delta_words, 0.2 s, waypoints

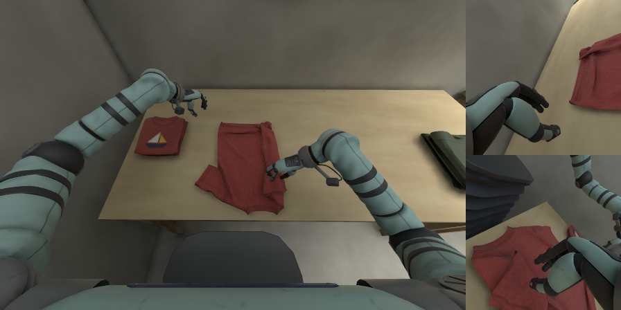R 149 483 220, -8 100 0, -100 -8 3, 22, tips 10 21 104, 21 56 108, 2 56 107. L -133 426 485, 9 99 11, -64 14 -75, 34, tips 13 -16 105, 18 -63 106, 3 -63 105. Base. Head 0 50. Camera 557, 0 84 54, 100 0 0

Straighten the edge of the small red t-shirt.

R right 2 down 1 away 3 cw 7 open 26t501486499i499516499m501514499 L right 0 close 1t500500500i500500500m500500500 B500500500
